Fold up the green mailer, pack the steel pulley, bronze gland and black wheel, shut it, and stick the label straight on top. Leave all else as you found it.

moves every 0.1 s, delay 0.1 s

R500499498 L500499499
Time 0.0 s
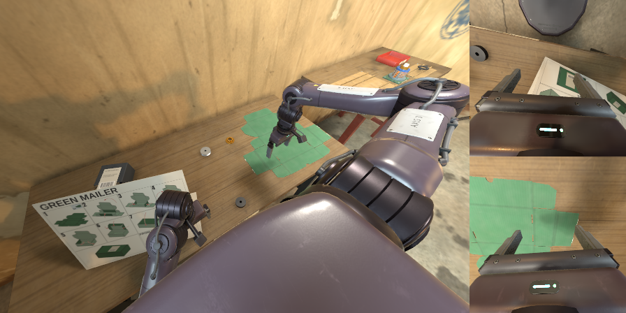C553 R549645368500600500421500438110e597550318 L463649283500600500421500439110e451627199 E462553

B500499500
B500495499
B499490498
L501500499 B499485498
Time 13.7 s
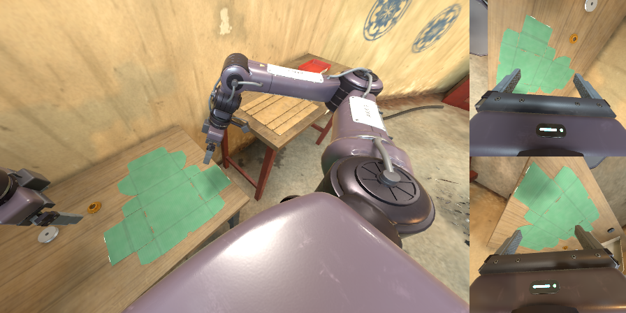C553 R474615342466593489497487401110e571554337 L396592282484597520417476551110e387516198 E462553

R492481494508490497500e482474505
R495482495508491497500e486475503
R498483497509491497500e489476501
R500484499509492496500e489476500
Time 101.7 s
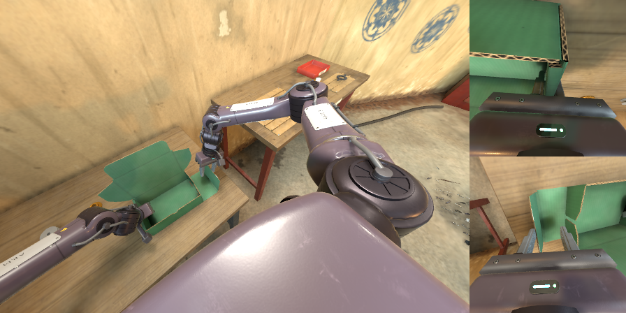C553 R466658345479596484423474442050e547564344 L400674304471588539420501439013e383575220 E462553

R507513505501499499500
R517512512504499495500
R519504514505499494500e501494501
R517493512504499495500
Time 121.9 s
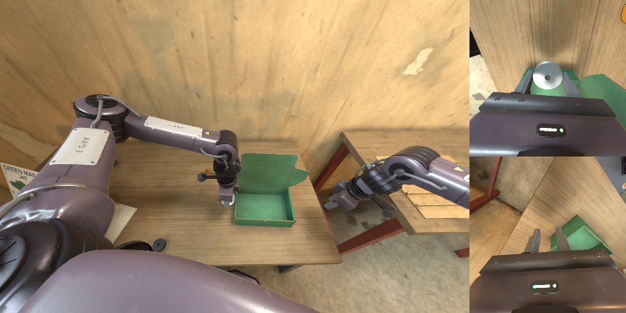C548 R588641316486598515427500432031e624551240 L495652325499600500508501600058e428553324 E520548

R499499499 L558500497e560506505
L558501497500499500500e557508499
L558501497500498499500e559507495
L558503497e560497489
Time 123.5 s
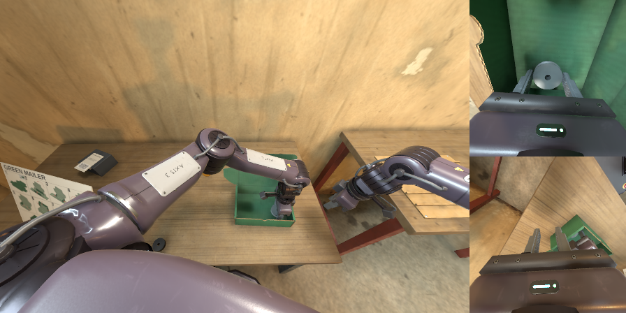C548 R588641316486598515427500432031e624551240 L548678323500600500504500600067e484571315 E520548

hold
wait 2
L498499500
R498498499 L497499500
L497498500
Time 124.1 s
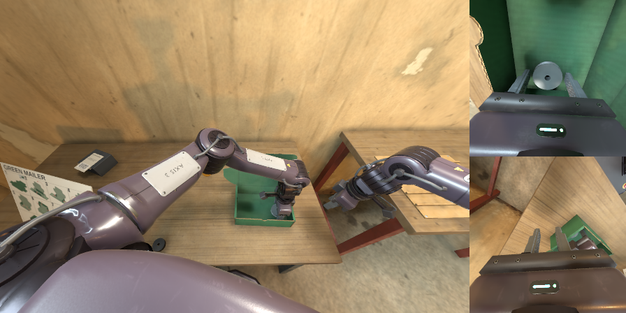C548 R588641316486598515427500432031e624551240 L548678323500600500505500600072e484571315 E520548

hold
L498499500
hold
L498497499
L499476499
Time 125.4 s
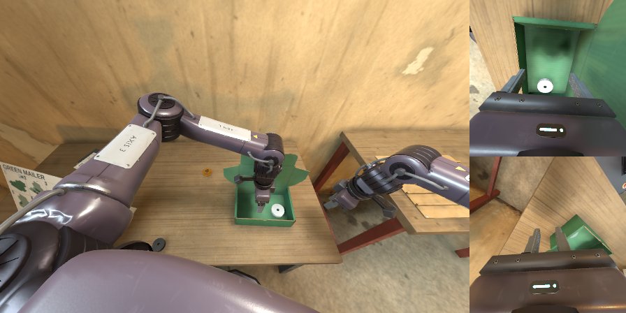C548 R588641316486598515427500432031e624551240 L520652324500600501506499600091e455554327 E520548

L438497501500501501500e445492496
L438497501500501501500
L439497502500501500500
L438497502500501500500
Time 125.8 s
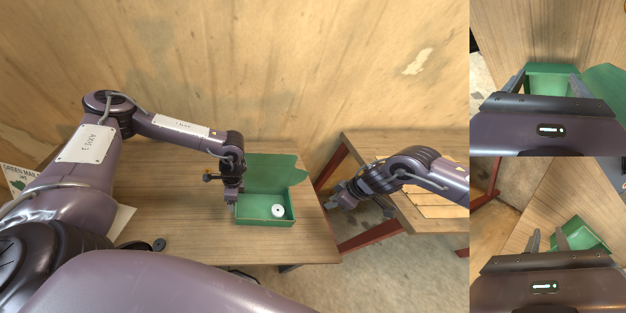C548 R588641316486598515427500432031e624551240 L493651325500600500508500600091e429552325 E520548

L439497503500502501500
L446498514499503501500e457496476
L455500529500504500500e472495481
L472501545500506500500
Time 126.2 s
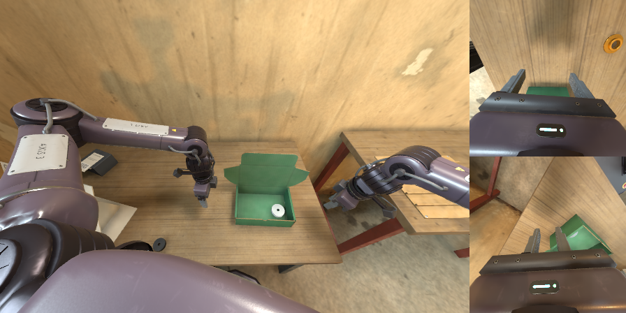C548 R588641316486598515427500432031e625551240 L469650330500600500512500599091e406551314 E520548

L487502556500508501500
L494502560500508501500
L495502559500508500500
L494503558501508500500
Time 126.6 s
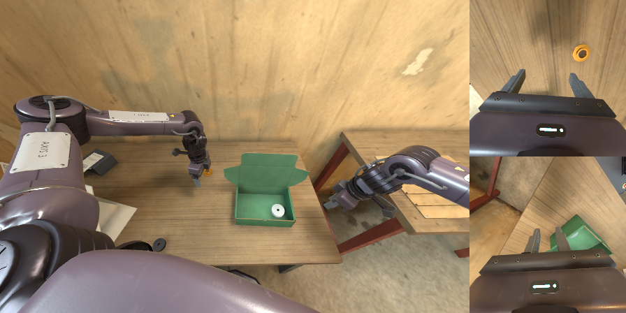C548 R588641316486598515427500432031e624551240 L462651355500600499523501597091e407550315 E520548

L494506556501508500500e536502519
L496523542501506500500
L498540525501504500500
R500500499 L498533509
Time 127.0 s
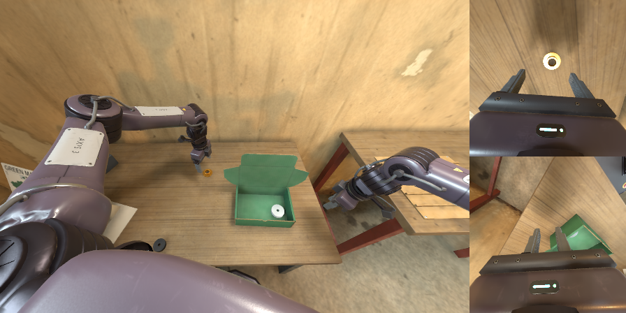C548 R588642316486598515427500432031e625551240 L460660376500600499533501594091e421553322 E520548

L499512501
hold
hold
hold
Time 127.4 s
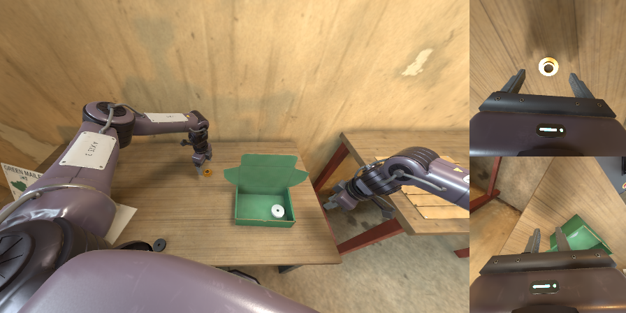C548 R588642316486598515427500432031e625551240 L460666378500600500534500594091e425558323 E520548

hold
L501500499
hold
L501499498
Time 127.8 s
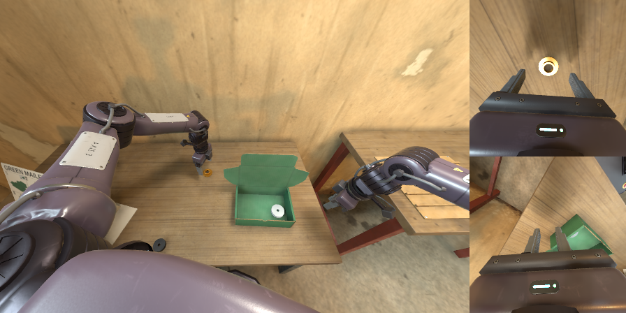C548 R588642316486598515427500432031e624551240 L460666378500600500534500594091e425558323 E520548

hold
hold
hold
Re499504502 L501517501500500500494
L501533502
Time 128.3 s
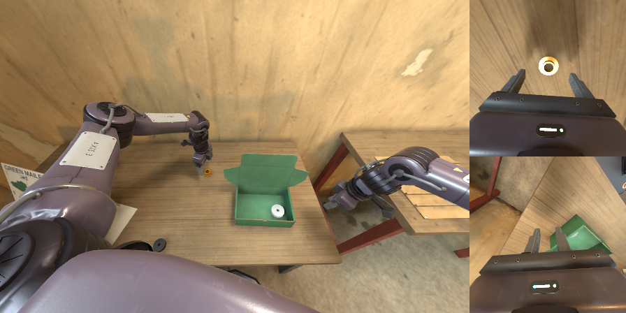C548 R588642316486598515427500432031e625551240 L460666377500600500534500594091e425558323 E520548

L501531501
L501519500
L500510498
hold
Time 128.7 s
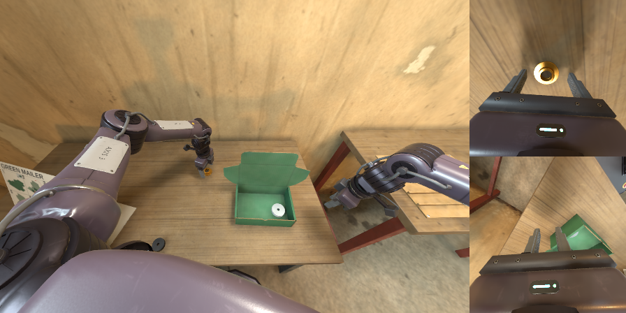C548 R588639316486598515427500432031e624549239 L461676378500600500534500594085e430564324 E520548

hold
L500499499500500500460
L500499499500500500460
L500499499500500500460
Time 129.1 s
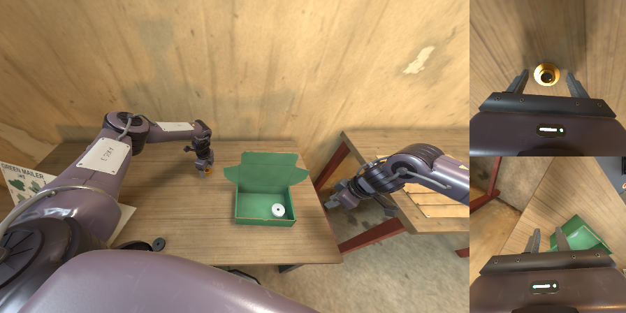C548 R588639316486598515427500432031e625550240 L461677378500600500534500594071e430565324 E520548

L499499499501500500460
L499497499501500500490
L499487498500500500490
L500475499500500500490
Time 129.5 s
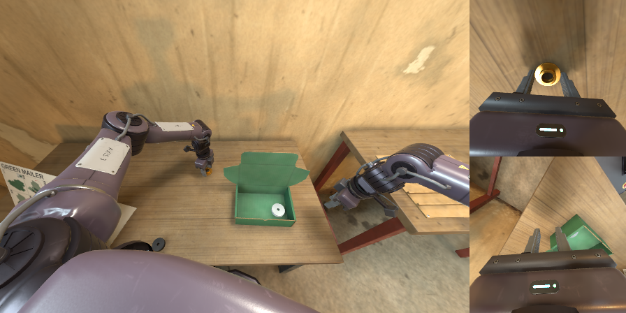C548 R588639316486598515427500432031e625550240 L460676378500600500534500594053e430564324 E520548

L500465499e494480500
L500459498e493477500
L499455498e492477499
L499457498
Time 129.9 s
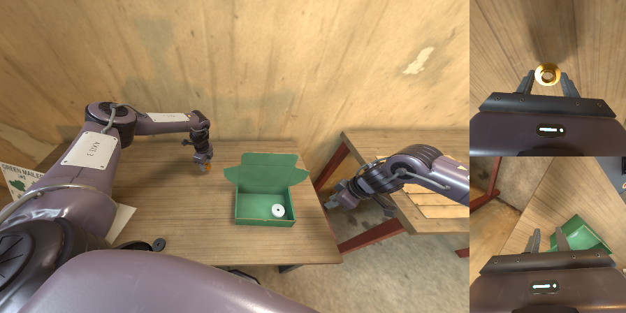C548 R588640316486598515427500432031e625550240 L461663378500600501534499594053e425556323 E520548

L500472499
hold
L500499499
hold
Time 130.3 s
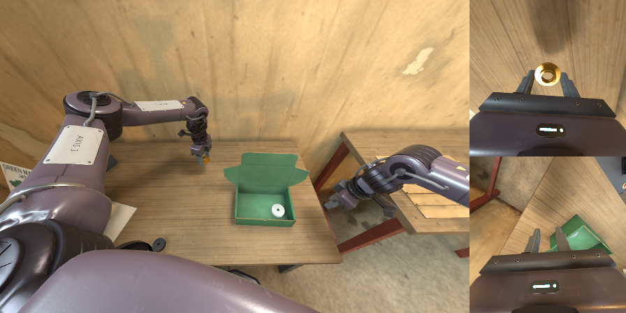C548 R588640316486598515427500432031e625550240 L461652378500600500534500594053e422551322 E520548

L500499495500499500500
L502498473500496500500
L504496449500493500500
L504495438500492500500
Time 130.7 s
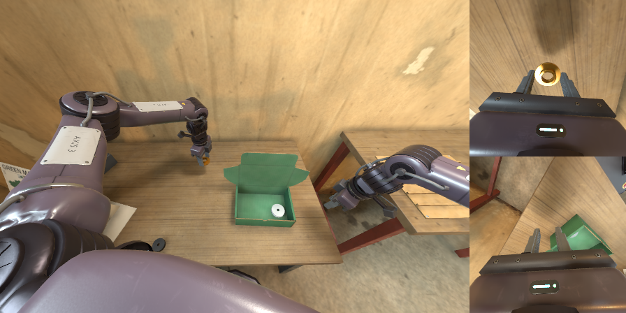C548 R588640316486598515427500432031e624550239 L461652373500600500531500595053e418551320 E520548

L504495437500492500500e473498485
L505496438500492500500e480499487
L507497438499492500500e484502489
L515498442499493500500e494504496
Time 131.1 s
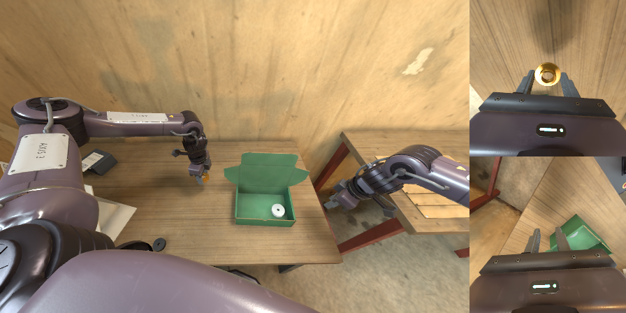C548 R588640316486598515427500432031e625550240 L464650347500600501519499598053e405550314 E520548

L525499450499493500500e510503507
L541500468499495500500e532502521
L555502486499497500500e550502529
L561503495e558505528
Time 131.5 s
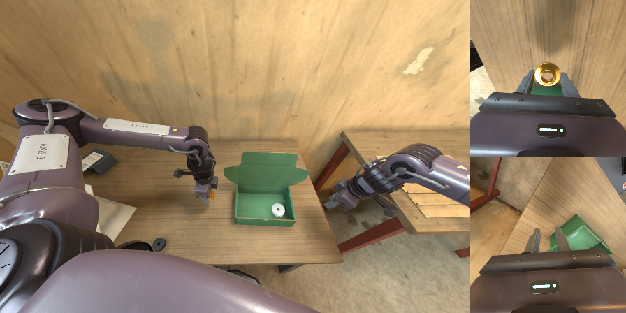C548 R588640316486598515427500432031e625550241 L475649327500600500509500600053e409551316 E520548

L562503497500499499500e559506522
L561502497501498499500e560504516
L560502496
L560502496500499500500
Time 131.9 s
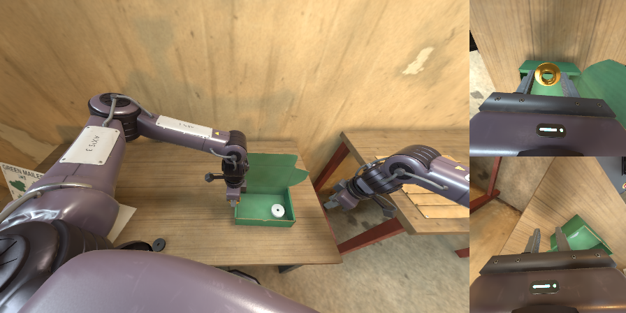C548 R588641316486598515427500432031e624550240 L502652325500600500506500600053e434553326 E520548

L557506497500498500500
L546520498
L531534498
L513540499e522522493
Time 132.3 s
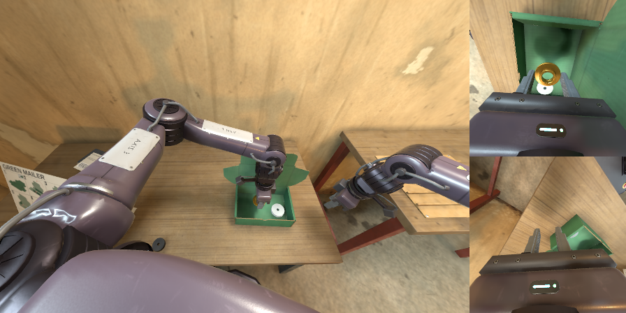C548 R588640316486598515427500432031e624550240 L526656325499600500504501600053e459559326 E520548

L501540500e512520494
L497533500
L498525500501500499514
L498513500
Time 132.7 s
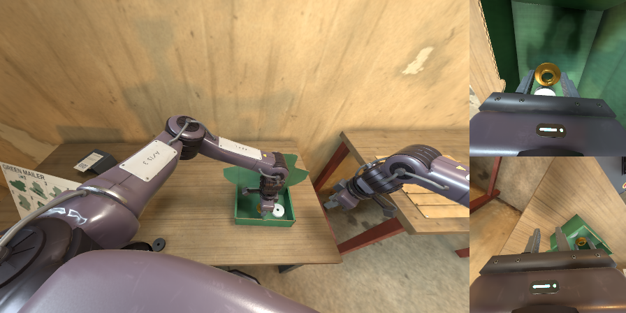C548 R588640316486598515427500432031e624550240 L530673324499600500504500600053e466568323 E520548

hold
hold
hold
L499499500
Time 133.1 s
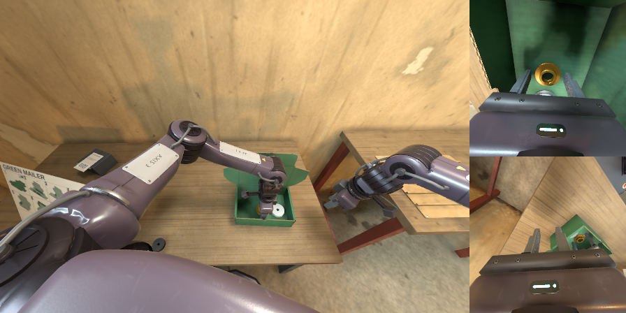C548 R588640316486598515427500432031e624550240 L530677324500600500504500600067e466570323 E520548

hold
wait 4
L497499500
hold
hold
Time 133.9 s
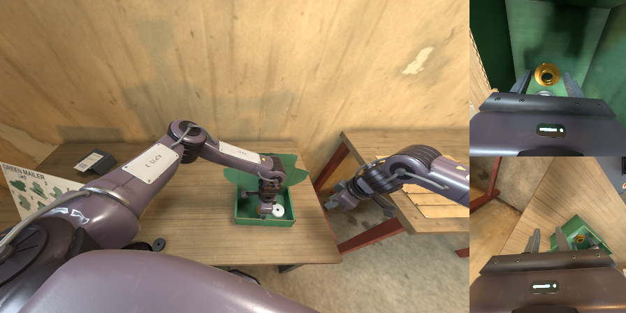C548 R588640316486598515427500432031e624550240 L530677325500600500504500600067e466570323 E520548

hold
L499473499
L497447499500500500523
L485443500500499500500e479467509
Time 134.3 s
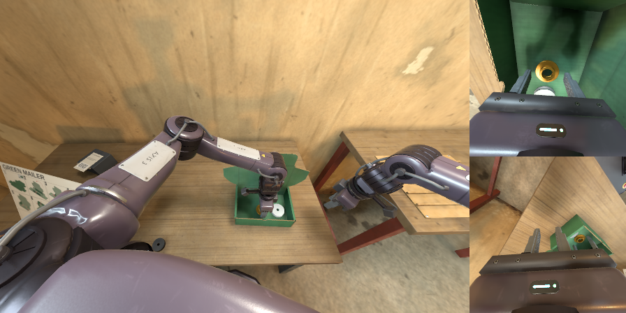C548 R588640316486598515427500432031e624550240 L530669325500600501504499600067e464567324 E520548

L470454499499498500500
L453473500499497500500
L441490501500497500500
L436498500500497501500
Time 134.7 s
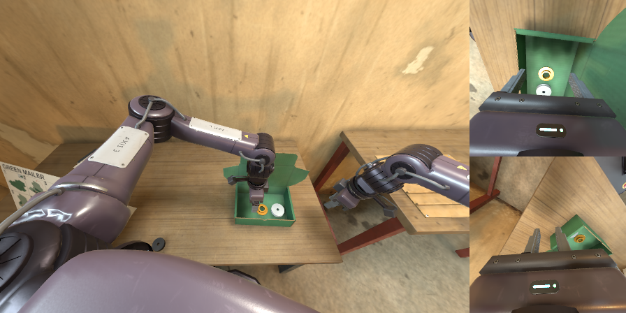C548 R588640316486598515427500432031e624550240 L515652325500600500501500600090e449556327 E520548

L436499500500496501500e444494492
L437499500500496500500e442494485
L437499500499497500500e441496480
L437499499499497500500e444497475
